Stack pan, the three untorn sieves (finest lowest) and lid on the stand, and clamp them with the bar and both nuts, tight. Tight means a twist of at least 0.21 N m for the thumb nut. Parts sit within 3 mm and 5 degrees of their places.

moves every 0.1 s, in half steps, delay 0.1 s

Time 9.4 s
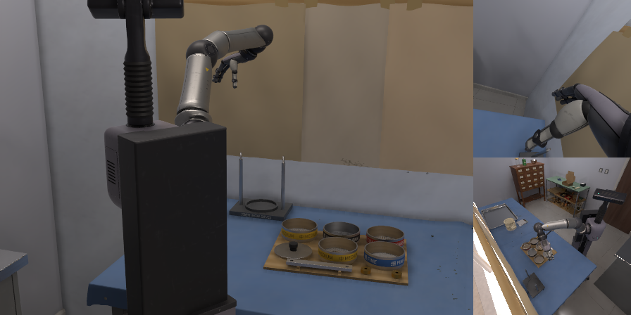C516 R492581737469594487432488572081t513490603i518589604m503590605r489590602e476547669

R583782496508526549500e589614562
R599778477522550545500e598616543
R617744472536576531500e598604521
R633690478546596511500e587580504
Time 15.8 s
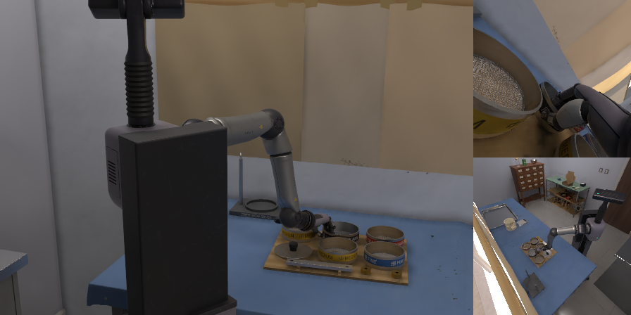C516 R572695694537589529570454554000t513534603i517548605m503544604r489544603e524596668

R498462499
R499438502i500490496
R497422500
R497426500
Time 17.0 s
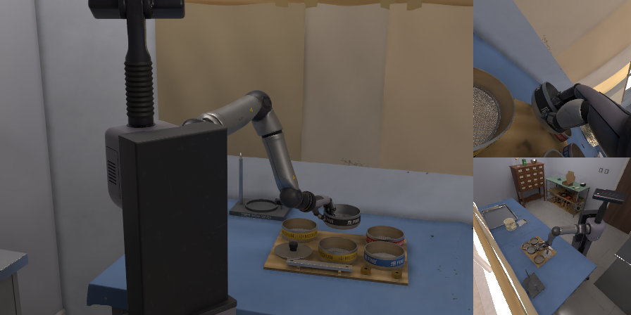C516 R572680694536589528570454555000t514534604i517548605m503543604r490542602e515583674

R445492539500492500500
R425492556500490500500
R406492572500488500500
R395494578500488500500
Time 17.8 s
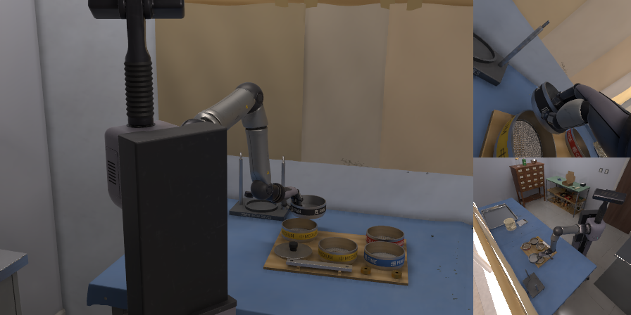C516 R546679715533589532563454563000t513534604i517548605m503543604r490542602e509578677

R388500583499486502500
R390502584500486500500
R394504585500486500500t499515494r500496498
R403506585500486500500
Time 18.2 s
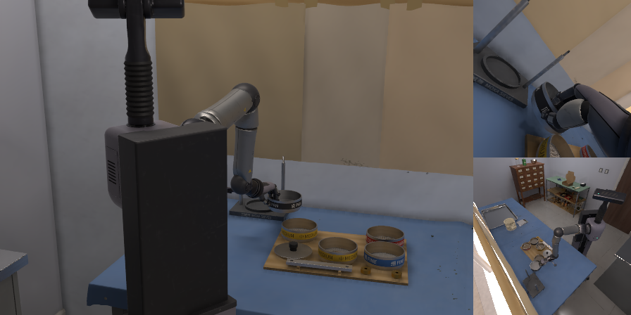C516 R527679729530589534558455568000t513534604i517548605m503543604r490542602e506579679

R415508585500488500500
R428508586500488500500
R445508590500488500500
R464508593499488502500
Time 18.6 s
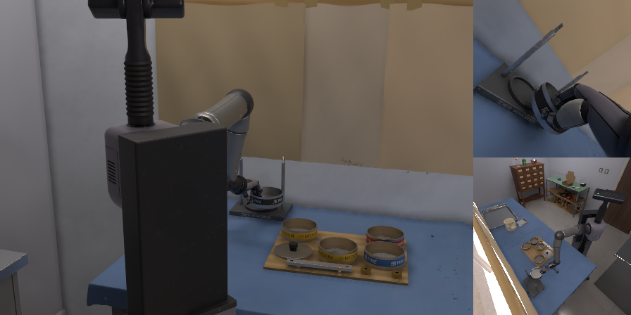C516 R513681746527589536553455572000t513534604i517548605m503543604r489542602e500585684

R485508593
R499508589500494500500
R506518566
R506528542t498516493m501498499r501497498
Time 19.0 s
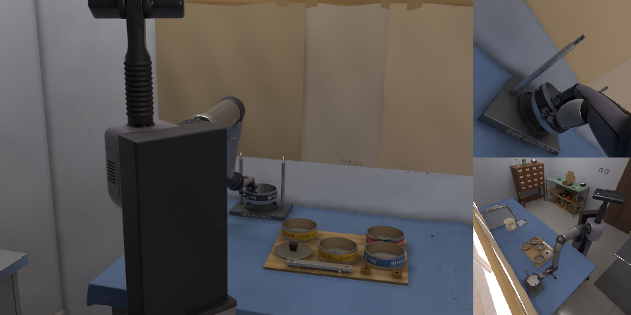C516 R511683760525590536550456574000t513534604i517548605m503543604r489542602e495590686

R503528518
R500522506
R500510500
hold
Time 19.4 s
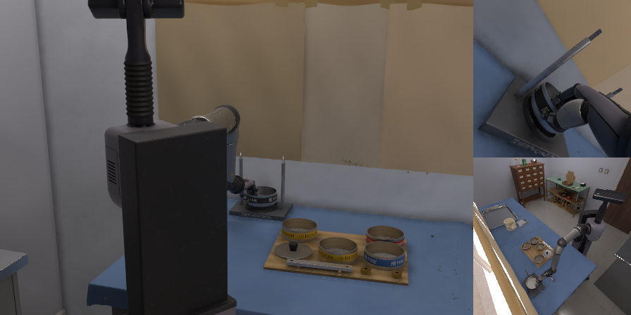C516 R512688764525590536550456575000t513534604i517548605m504543604r490542602e492597688

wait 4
R500496497
R501496496
hold
hold
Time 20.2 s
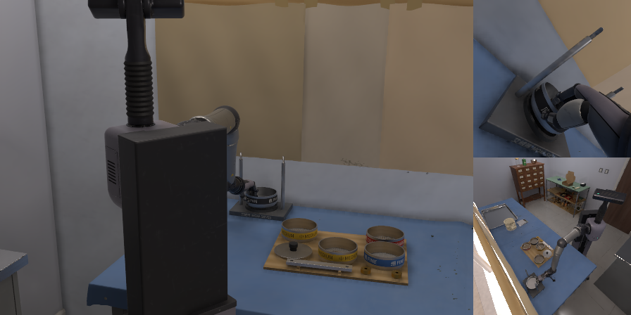C516 R512689764525590536550456575000t513534604i517548605m504543604r490542602e491597688

hold
R500502497502500501500
R500508497503500503500
R500514497
R498514496t498511495i500493497
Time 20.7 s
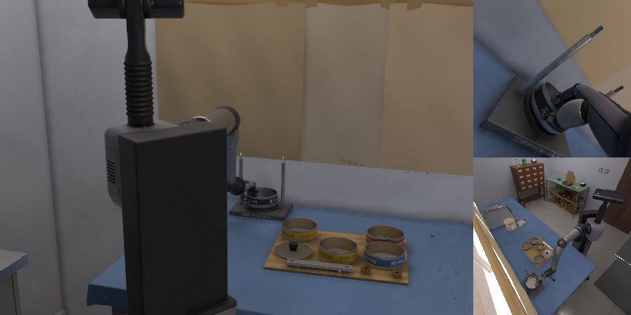C516 R512689763524590537550456574000t513534604i517548605m504543604r490542602e492598688

R498510496t499504499i500497500m500499500r500499500
R500504497500500500500t500499500i500501500m500501500r500501500
Rt500498500i500502500m500502500r500502500
Rt500497500i500503500m500504500r500504500
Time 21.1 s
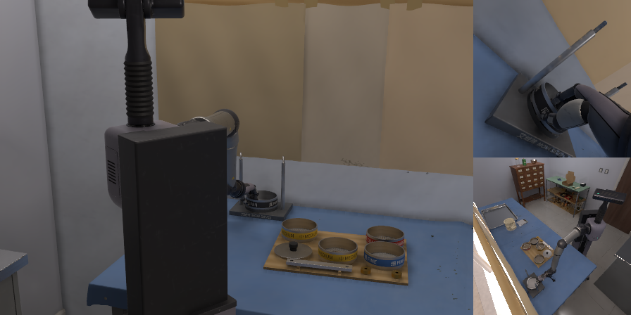C516 R512692763524590537551456574002t513532604i517549605m504544604r489543602e491600688

Rt500497500i500504500m500505500r500505500
Rt500491500i500508500m500510501r500509500
Ri500505500m500509501
Rr500509500
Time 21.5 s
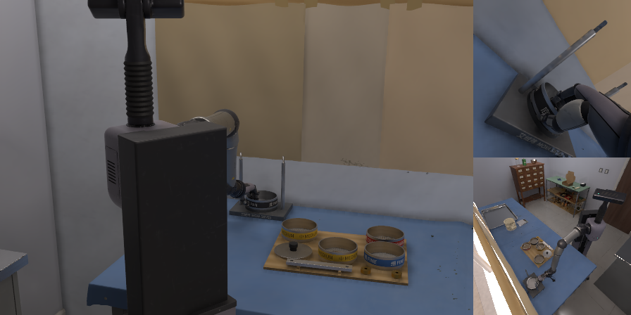C516 R512692763524590537551456574011t513528604i517554605m504550604r489549602e491600688

hold
Ri501501500m499501500
hold
Rm500501500
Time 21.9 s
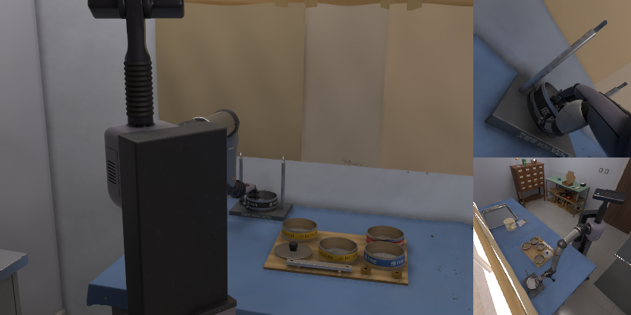C516 R512692763524590537551456574022t513522604i518557605m503556605r489558602e491600688

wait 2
R498480496t499499500
R498462493
R506440484e540444484
R516432469500502500500
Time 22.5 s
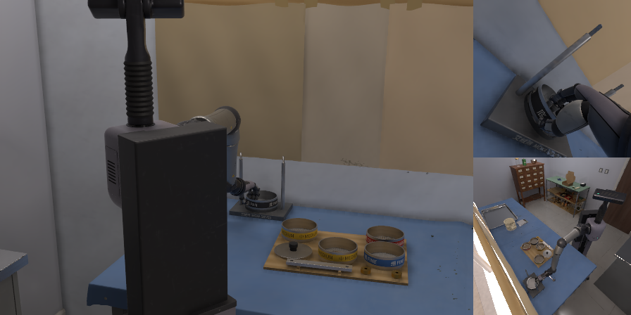C516 R512687762524590537551456574023t512521604i518557605m504557605r489558602e493595687

R540444442500506500500
R561468418500508500500
R574486400500510500500
R580494392501512498500m500501500
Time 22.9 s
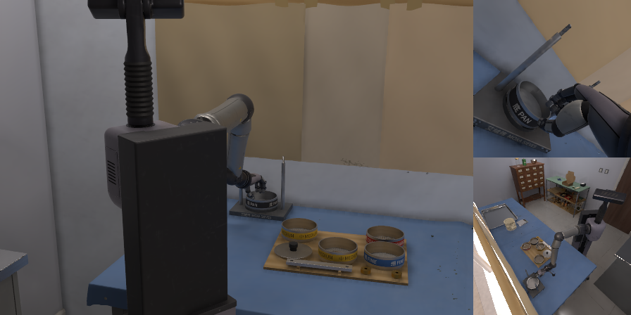C516 R519680753525590536553456573024t512521604i518557605m504557605r489558602e502587683

R582496391501512498500
R582496391501512498500
R584494391500512500500
R584494391500512500500i500501500r500501500
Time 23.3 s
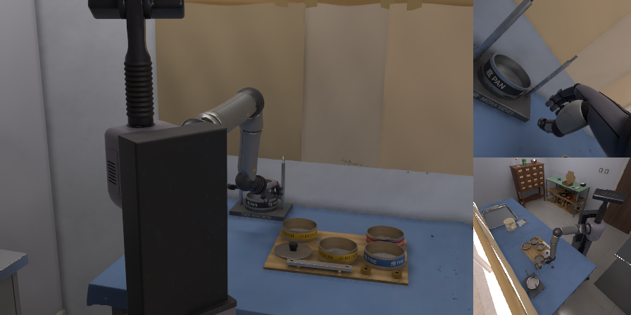C516 R533679735528589535557455569024t512521604i518557605m504558605r489558602e509582678

R584494391501512498500
R584494391500512497500
R583494392500512497500
R583494392500512497500t500499500e515498489
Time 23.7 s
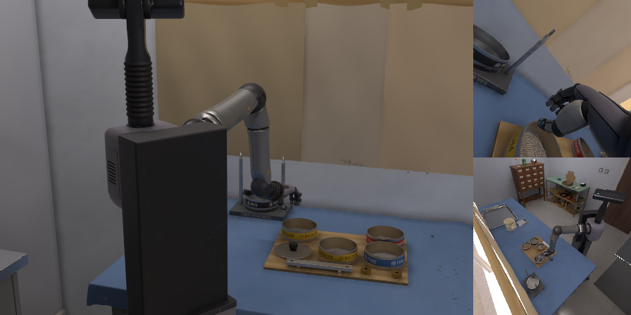C516 R549679715531589533562455564025t512521604i518558605m504558605r489559602e511578675

R583494392501512498500e518504489
R583494392501512498500e520510489
R584494391500512500500e523518488
R584494391498512499500
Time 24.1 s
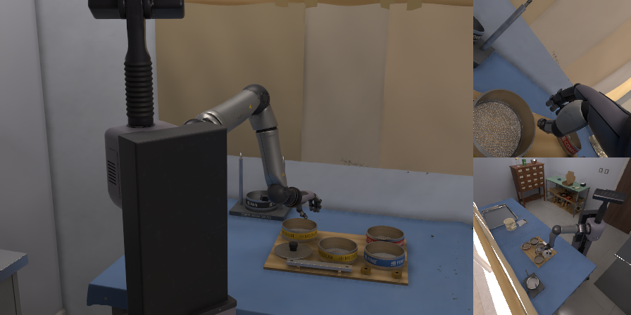C516 R563678697533589532566454560025t512520604i518558605m504558605r489559602e514580674

R583494392500512497500
R583494392501512498500
R583492392501512498500
R583492392501512498500
